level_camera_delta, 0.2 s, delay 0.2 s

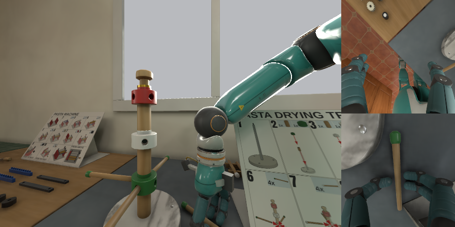R 90 254 254, 0 100 -1, 71 0 71, 22, tips 0 -20 130, 12 18 131, -12 18 131. L -311 66 87, 1 100 0, 86 -1 51, 126, tips 0 75 145, 12 -74 147, -12 -74 147. Base. Head -31 0. Camera 256, 0 0 100, 100 0 0

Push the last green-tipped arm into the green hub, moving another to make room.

R500500500500500500486t500507500i500492500m500492500 L500500500 B500500500
